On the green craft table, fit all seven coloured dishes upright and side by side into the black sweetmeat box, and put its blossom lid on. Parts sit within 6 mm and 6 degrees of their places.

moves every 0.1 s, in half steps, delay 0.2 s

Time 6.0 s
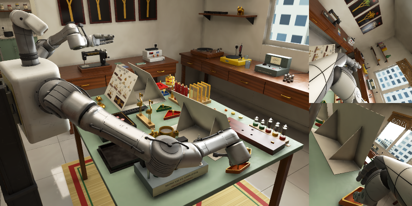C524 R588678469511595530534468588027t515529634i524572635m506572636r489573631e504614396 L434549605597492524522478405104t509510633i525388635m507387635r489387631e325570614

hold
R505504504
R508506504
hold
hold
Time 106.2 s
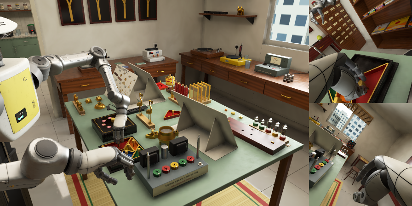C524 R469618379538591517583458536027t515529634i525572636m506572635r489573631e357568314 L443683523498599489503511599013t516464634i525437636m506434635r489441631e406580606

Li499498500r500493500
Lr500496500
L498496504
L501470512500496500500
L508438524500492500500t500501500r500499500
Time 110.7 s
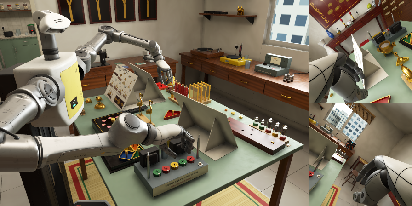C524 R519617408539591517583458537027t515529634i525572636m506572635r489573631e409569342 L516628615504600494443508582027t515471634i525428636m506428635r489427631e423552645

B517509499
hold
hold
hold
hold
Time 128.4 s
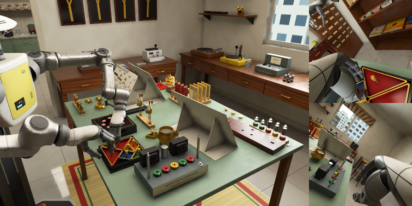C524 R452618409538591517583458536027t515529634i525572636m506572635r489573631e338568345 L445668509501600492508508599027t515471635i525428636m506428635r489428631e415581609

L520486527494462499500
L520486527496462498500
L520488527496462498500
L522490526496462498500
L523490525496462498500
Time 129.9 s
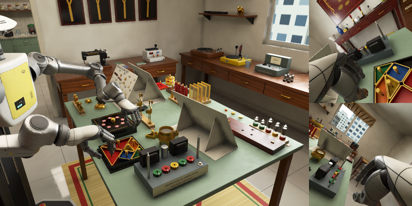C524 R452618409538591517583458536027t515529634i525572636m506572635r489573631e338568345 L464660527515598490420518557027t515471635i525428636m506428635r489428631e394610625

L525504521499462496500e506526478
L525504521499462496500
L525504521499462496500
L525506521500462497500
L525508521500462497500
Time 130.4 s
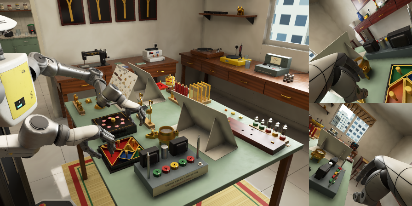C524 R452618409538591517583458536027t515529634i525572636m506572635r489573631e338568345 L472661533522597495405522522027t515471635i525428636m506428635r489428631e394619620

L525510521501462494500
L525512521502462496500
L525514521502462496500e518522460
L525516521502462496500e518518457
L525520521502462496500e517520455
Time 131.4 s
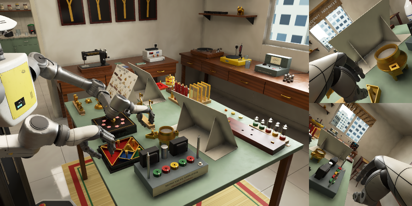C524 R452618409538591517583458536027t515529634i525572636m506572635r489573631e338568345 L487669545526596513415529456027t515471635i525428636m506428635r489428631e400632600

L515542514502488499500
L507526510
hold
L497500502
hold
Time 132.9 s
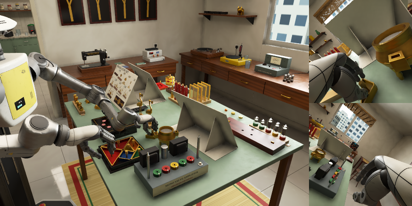C524 R452618409538591517583458536027t515529634i525572636m506572635r489573631e338568345 L492684549525595520426532441027t515471635i525428636m506428635r489428631e401638590

Lt501493500i500506500m500505500r500505500
Lt501493500m500505500r500505500
Lt501494500i500506500m500505500r500505500
Lt501495500i500506500m500505500r500505500
Lt501495500i500506500m500505500r500505500
Lt500498499i499502499m500501499r500505500
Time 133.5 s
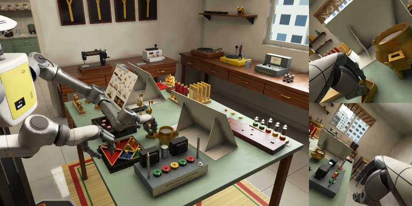C524 R452618409538591517583458536027t515529634i525572636m506572635r489573631e338568345 L492684549525595520426532441012t516462635i525435636m506434636r489434631e401638590

Lt501494498i499503499m500502499r500506500
Lt501489496i499504498m500503498
Lt501487496i499506498
L500492503t501488496m500504498
L500480503t501489497i499507498
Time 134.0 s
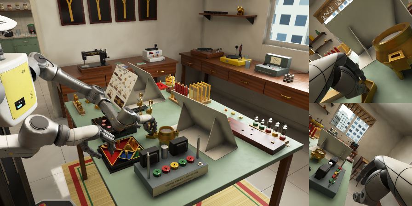C524 R452618409538591517583458536027t515529634i525572636m506572635r489573631e338568345 L492684549525595520426532441008t517460634i525437636m506436635r489442631e401638590

L498464501t501489497
L498450501t501489497
L498454501t501489497e512480506
Lt500489496
Lt500489496
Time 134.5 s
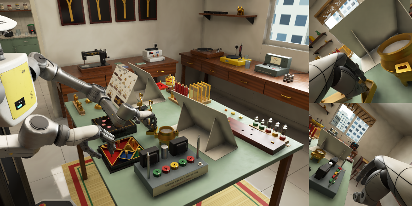C524 R452618409538591517583458536027t515529634i525572636m506572635r489573631e338568345 L492676550525595520426532441007t517460635i525438636m506436635r489442631e401636592

Lt500489496
Lt500489497
L494484499500504500500t500489497
L486460495500508500500t500489497
L480444490500516500500t500489496
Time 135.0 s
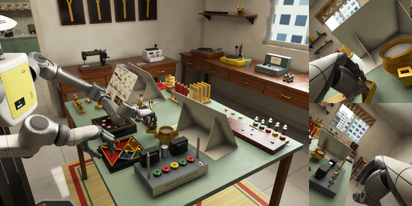C524 R452618409538591517583458536027t515529634i525572636m506572635r489573631e338568345 L492675549525595520426532441007t517460634i525438636m506436635r489442631e402635592

L474442485500528500500t500489496
L471444484500534500500t500489496e494472549
L469448485500536500500t500489496
L470450483500536500500t500489497
L471454481500536500500t500489497
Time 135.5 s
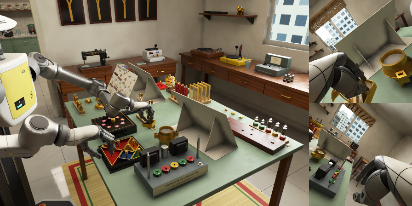C524 R452618410538591517583458536027t515529634i525572636m506572635r489573631e338568345 L487661545529595514415532459007t517460634i525438636m506436635r489442631e401630601

L476454478499536498500t500489497
L482456476497536500500t500489496m500504499e498466534
L490458473498536501500t500489496
L496462471500536500500t500489496
L502464466499536498500t500489496
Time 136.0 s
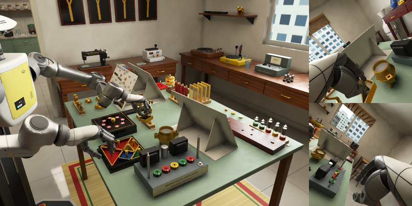C524 R452618409538591517583458536027t515529634i525572636m506572635r489573631e338568345 L481649538532595504406533489007t517459635i525438636m506436635r489442631e399623612

L511468464497536500500t500489496
L520470463497538500500t500489496
L525474464499538498500t500490496e518462501
L528476464499536498500t499490497
L532474466497536500500t499490497
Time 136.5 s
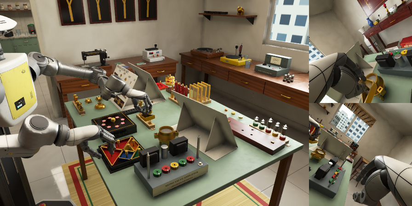C524 R452618409538591517583458536027t515529634i525572636m506572635r489573631e338568345 L484641528532594492408533521007t517459634i525438636m506436635r489442631e401614615

L536474468497536500500t499490497
L543472474497536500500t499489497
L549468479497536500500t499489497
L555466484499536498500t499489497
L554466490499528498500t499489496
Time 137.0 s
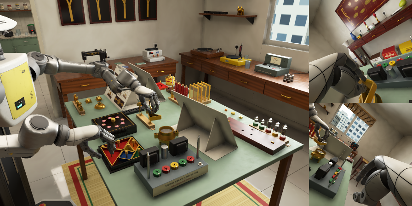C524 R452618409538591517583458536027t515529634i525572636m506572635r489573631e338568345 L494634519528594482420533550007t517460634i525438636m506436635r489442631e407603614

L550466493t499489496
L535476497t499489496
L514488499499500498500t499490496
Lt499491497i499505498
Lt499493498i499504499m500503499
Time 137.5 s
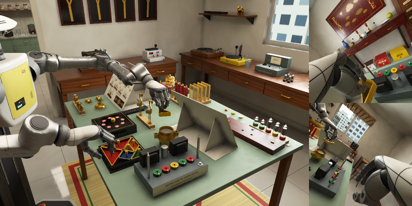C524 R452618409538591517583458536027t515529634i525572636m506572635r489573631e338567345 L506627516525594477429534562006t517460634i525438636m506436636r489442631e414589608

Lt499493498
Lt499493498
Lt499493498
L497502502t499492498i499504498
Lt499492498
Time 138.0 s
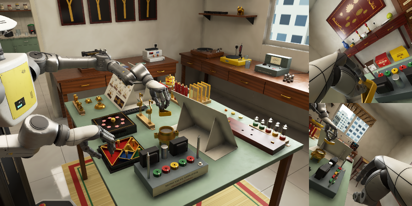C524 R452618409538591517583458536027t515529634i525572636m506572635r489573631e338567345 L506627516525594477430534562007t517460634i525438636m506436636r489442631e415589608

Lt499492498
Lt498493498
Lt498493498
Lt498493498 B500501499
Lt498492498 B499508492
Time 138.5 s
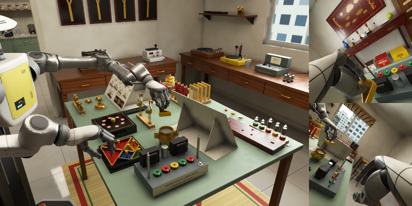C524 R452618409538591517583458536027t515529634i525572636m506572635r489573631e338567345 L506628516525594477430534562007t517460635i525438635m506436636r489442631e414590608

Lt498492498 B497522479
Lt498492497i499503499 B496537465
Lt498492497 B496549455
L500502517498500501500t498493497 B496557448
Lt498493498 B496559446
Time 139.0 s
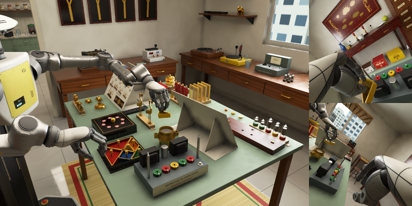C524 R443618409540591515585458530027t515529634i525572636m506572635r489573631e329568352 L505627511524594476434534567007t517460635i525438635m506436636r489442631e419590611

Lt498493498 B495553451
Lt498493498 B495542460
L502502486t498493498 B496528472
Lt498493498 B498513486
Lt498493498
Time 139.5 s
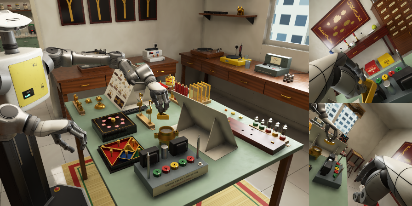C524 R425617417542591507589458515027t515529634i525572636m506572635r489573631e303568379 L504627506519594471447534577007t517460634i525438635m506436636r489442631e437590617

Lt498493498
Lt498493498
Lt498493498
Lt498493498
Lt497493498
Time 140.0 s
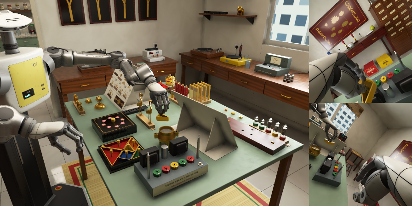C524 R423618415542591507590458513027t515529634i525572636m506572635r489573631e299568382 L504627504518594471448534578007t517460635i525438635m506436636r489442631e440589617

Lt497493498
Lt497493497
Lt497493497
Lt497493497
L495502496500502500500t498494498i500503499
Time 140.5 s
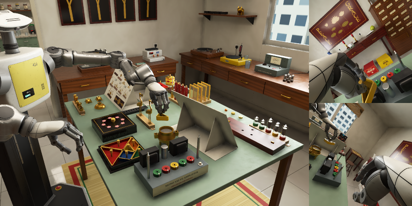C524 R423618416542591507590458514027t515529634i525572636m506572635r489573631e299568382 L504627504518594471448534578007t517460634i525438635m506436636r489442631e440589617

L474502482500508500500t498495499i500502500m500502499
L455502469500516500500t498496499
L447502465498526501500t498496499
L447504465498534501500t499496499e509462481
L447506469498538501500t499496499e509458478
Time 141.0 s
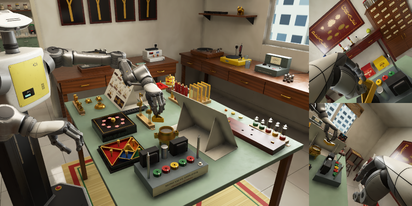C524 R423618416542591507590458514027t515529634i525572636m506572635r489573631e299568382 L496627499516594470455534582008t517461634i525438636m506436635r489442631e440589616

L450510472498538501500t498495499e508466477
L452516476500538500500t498495499e508474474
L456516480500536500500t499495499
L457520482498536501500t499495498
L458524484500538503500t499495498
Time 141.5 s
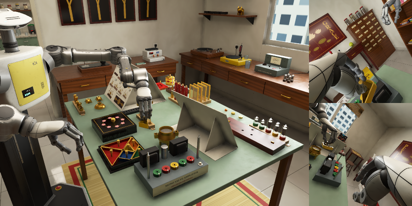C524 R423618416542591507590458514027t515529634i525572636m506572635r489573631e299568382 L482629491505594465485535592008t517461635i525438636m506436635r489442631e441581613

L461532487500538503500t499496499
L464534489498538501500t499496499
L468540491500538500500t499496499
L470544493501536502500t499495499
L472548496500536503500t499496499
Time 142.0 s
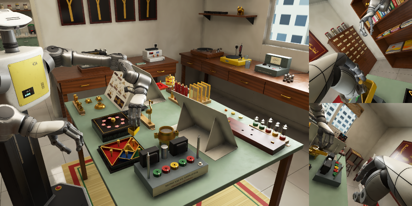C524 R423618416542591507590458514027t515529634i525572636m506572635r489573631e299568382 L470636487493593465517536592008t517461635i525438636m506436635r489442631e442591607

L475550496498538501500t499496499e497532445
L476552498500538500500t499496498
L479552498500536500500t499496498
L480556500501536502500t499496499
L480558500501536502500t499496499
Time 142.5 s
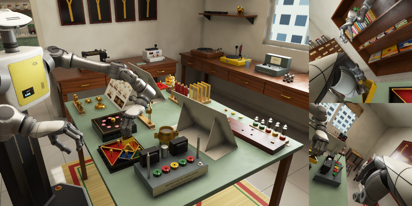C524 R423618416542591507590458514027t515529634i525572636m506572635r489573631e299568382 L461649485481593469546537581008t517461634i525438636m506436635r489442631e441601595

L479560498500536500500t499496499
L479564498500536500500t499495499
L482570499501536502500t499495499
L484568499501530502500t499496499e477506405
L490558500t499496499e482504436
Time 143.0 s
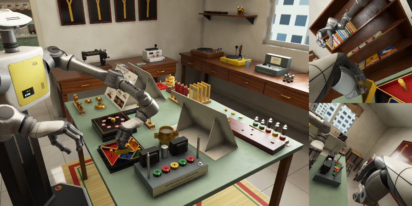C524 R423618416542591507590458514027t515529634i525572636m506572635r489573631e299568382 L455665485471593476570538560008t517461635i525438636m506436635r489442631e438609578

L497542502502504499500t499496499e487506465
L500522503t499496499e490506480
Lt499496498
Lt499496498
L503502500t499496499
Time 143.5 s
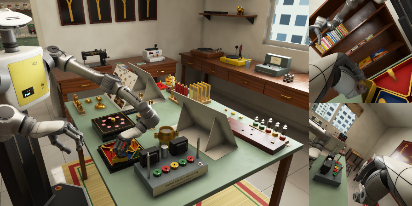C524 R423618416542591507590458514027t515529634i525572636m506572635r489573631e299568382 L452675485468592480576538553008t517461635i525438636m506436635r489442631e434612565

L503502500502500496500t499496499
L502502499509502488500t499495499
L498500497514502482500t499495499
L496498498516502478500t499495499
L496500498513500480500t499496499i499502499
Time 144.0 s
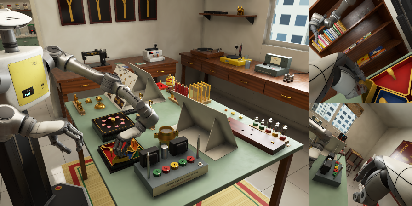C524 R423618416542591507590458514027t515529634i525572636m506572635r489573631e299568382 L452676485473595484578531554008t517461634i525438636m506436635r489442631e434611566

Lt499496499
L503506500502500499500t499496498
L504512502t499496498
L503518500t499496498
L501522502t499496499
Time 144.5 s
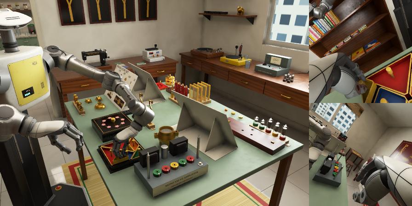C524 R423618416542591507590458514027t515529634i525572636m506572635r489573631e299568382 L452676484483598492581518556008t517461634i525438636m506436635r489442631e436609569

L501522502t499496499
L501520502t499495499
L501520502t499495499
L503518500t499495499
L503514500t499496499
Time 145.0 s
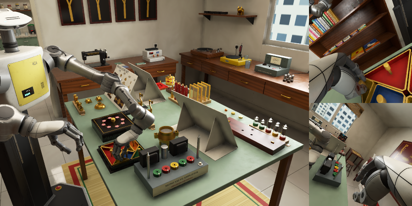C524 R423618416542591507590458514027t515529634i525572636m506572635r489573631e299568382 L452680484483598492581519556008t517461634i525438635m506436635r489442631e434611567

L504508502t499496499
Lt499496499
Lt499496499
Lt499496499
Lt499498499i500501499m500501499
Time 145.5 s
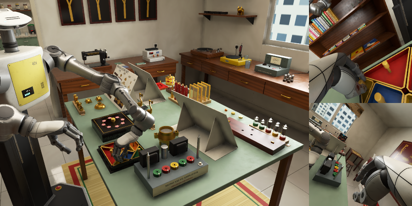C524 R423618416542591507590458514027t515529634i525572636m506572635r489573631e299568382 L452683484483598492581519556008t517460634i525437636m506436635r489442631e434612565

Lt500499500i500501500m500501500
Lt500501500i500499500m500499500r500499500
L501504502t500501500
Lt500501500i500499500m500499500r500498500
Lt500502500i500499500m500499500r500498500
Lt499504500i500496500m500496500r500495500
Lt499507500i500494500m500494500r500491500
Lt499505500m500496500r500490500
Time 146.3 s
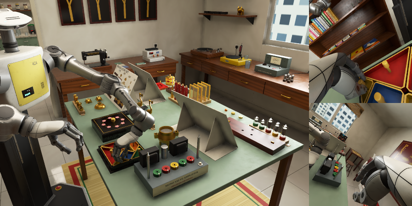C524 R423618416542591507590458514027t515529634i525572636m506572635r489573631e299568382 L452683484483598492581519556012t516463634i525435636m506434636r489440631e434613565

Li500498500m500499500r500493500
Lm500501500
hold
L504490505500498500500
L506460515500496500500e518476531
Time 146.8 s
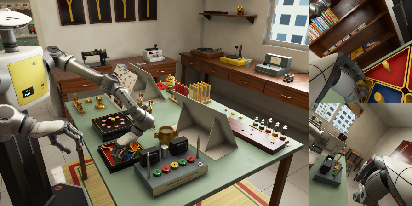C524 R423618416542591507590458514027t515529634i525572636m506572635r489573631e299568382 L452683484483598492581519556022t515468634i525430636m506430635r489430631e434613565

L510438537500490500500t500502500i500498500m500498500r500498500e528468569
L513436565500482500500t499505500i500495500m500495500r500495500e528468606
L514448589500476500500t499509500i500491500m500492500r500492500
L513464602500474500500t499509500i500491500m500492500r500492500
L509478610500472500500
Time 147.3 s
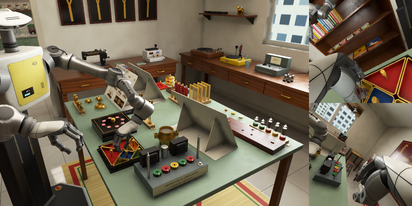C524 R423618416542591507590458514027t515529634i525572636m506572635r489573631e299568382 L454670494486599491575517564028t515471635i525427636m506427635r489426631e439607581

L505492611500470500500r500497500e485486631
L498502611500470500500e477480627
L492506613500470500500e465480625
L485506611500470500500e458478618
L475506608500470500500e450472614
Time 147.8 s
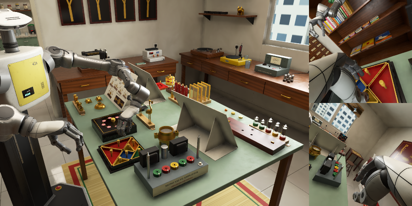C524 R423618416542591507590458514027t515529634i525572636m506572635r489573631e299568382 L454666523490599488556516581043t514479634i525420636m506420636r489419631e436603619

L466506605501470502500e444466609
L459502602501472502500
L453502602500472500500
L450502597502472499500
L447502594502476499500
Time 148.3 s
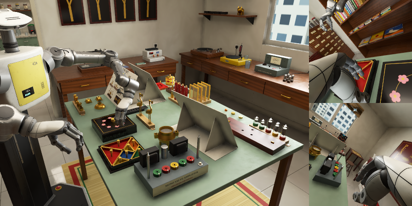C524 R423618416542591507590458514027t515529634i525572636m506572635r489573631e299568382 L445666551495599486531515594043t514479634i525420636m506420636r489419631e421595650

L449506590501478502500
L455514578501482502500
L468526558
L483528537500498500500
L497518520
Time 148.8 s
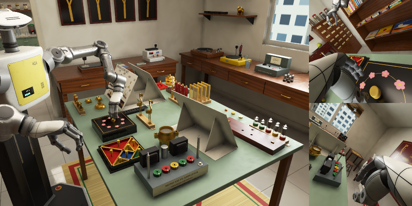C524 R423618416542591507590458514027t515529634i525572636m506572635r489573631e299568382 L431668573499599486512514598043t514479634i525420636m506420636r489419631e401581670

hold
L502502503
hold
L502508503
L504520505500500503500
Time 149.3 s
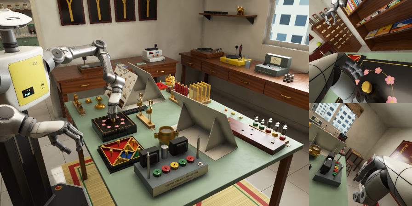C524 R423618416542591507590458514027t515529634i525572636m506572635r489573631e300568382 L429670576499599486511514598043t514479634i525420636m506420636r489419631e397580672

L504530505e506514495
L502532503e506514495
L501524502e506508495
L502514503
hold
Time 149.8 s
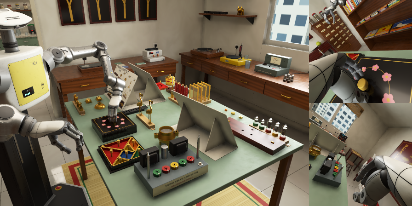C524 R423618416542591507590458514027t515529634i525572636m506572635r489573631e300568382 L429676576498599486511514598043t514479634i525420636m506420636r489419631e398583672

hold
Lt501496500i500504500m500503500r500503500
Lt501494500i500506500m500505500r500505500
Lt501494500i500506500m500505500r500505500
Lt501495500i500506500m500505500r500505500
Lt501495500i500506500m500505500r500505500
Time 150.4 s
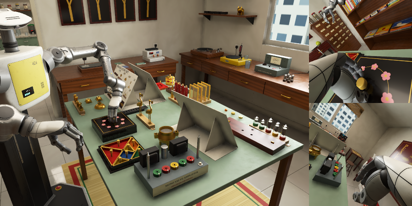C524 R423618416542591507590458514027t515529634i525572636m506572635r489573631e300568382 L429676577498599487511514598037t514476634i525423636m506423636r489422631e399584671

L504502502t501495500i500506500m500505500r500505500
Lt501495500i500506500m500505500r500505500
Lt500500499i500502500m500506500r500505500
Lt500501500m500503500r500505500
Lt501491498i499507498m500502499r500507500
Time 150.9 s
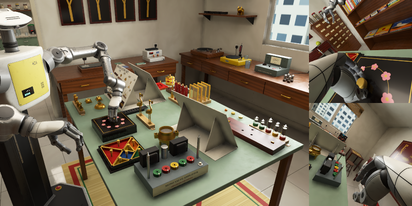C524 R423618416542591507590458514027t515529634i525572636m506572635r489573631e300568382 L429677576498599486511514598024t515470635i525431636m506430636r489429631e399584671

Lt502481495i498511497m500503498r500505500
Lt502480495i498511497
L504498502t502480495m500505498
L504486502t502481495i498512496r500501500
L504470502t502480494i498514496m500506498
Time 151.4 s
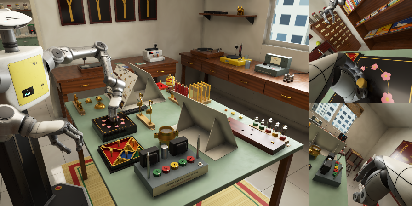C524 R423618416542591507590458514027t515529634i525572636m506572635r489573631e300568382 L429677577498599486511514598021t515468634i525432636m506431636r489437631e399584671

L504454505t502478493i498515495m500507497
L502452503t502476491i498516494
L504472502t502476491
Lt502476491m500507497
Lt502476492
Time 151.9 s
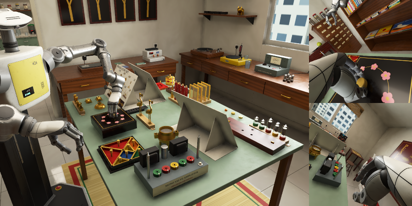C524 R423618416542591507590458514027t515529634i525572636m506572635r489573631e300568382 L429668577498599487511514598020t516468634i525432636m507431636r489438631e397578673

Lt502476492
L502500503t502476492
Lt502476492
L505502504t502476492
L508502504t502476492
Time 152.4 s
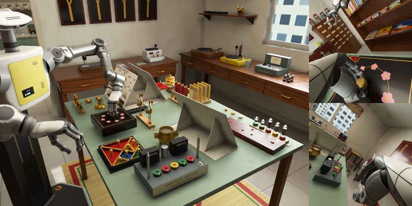C524 R423618416542591507590458514027t515529634i525572636m506572635r489573631e300568382 L429667576498599486511514598020t516468634i525432636m507431635r489438631e397578673

Lt502476492
Lt502476492
Lt502476492
Lt502476492
L510488487t502476492
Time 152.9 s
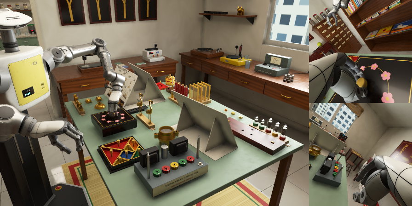C524 R423618416542591507590458514027t515529634i525572636m506572635r489573631e300568382 L429667577498599486511514598020t516468634i525432636m507431635r489438631e397578673

L519470466t502476492
L528454440t502476492
L532450422t502476492
L530456409t501476492
L525468402500502500500t501476492
